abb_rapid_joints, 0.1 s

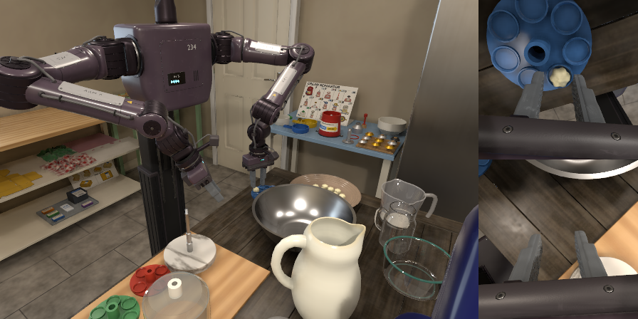R joints 88 64 -111 122 -38 -9 -100, 437 -123 153, 26 46 -85, 87 -50 0, 35. L joints 85 39 -122 115 -59 -18 -32, 345 151 42, 0 0 -100, -26 -97 0, 31. Torso joints 910. Base. Camera 1023 -602 618, -65 63 -43, 70 72 0
T_ROB_R: MoveAbsJ [88.2,63.6,-111.0,122.4,-38.5,-9.1,-99.7], vmax, fine, tool0;
T_ROB_R: g_MoveTo 35.3;
T_ROB_L: MoveAbsJ [84.8,38.7,-121.5,115.0,-59.3,-18.2,-32.4], vmax, fine, tool0;
T_ROB_L: g_MoveTo 30.5;
Set_torso [910.0];
Set_base [0.0,0.0,0.0];

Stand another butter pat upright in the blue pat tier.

T_ROB_R: MoveAbsJ [88.2,63.5,-111.0,122.4,-38.5,-9.1,-99.6], vmax, fine, tool0;
T_ROB_L: MoveAbsJ [87.7,43.1,-121.3,114.8,-60.2,-15.0,-36.6], vmax, fine, tool0;
Set_base [0.1,0.0,0.0];
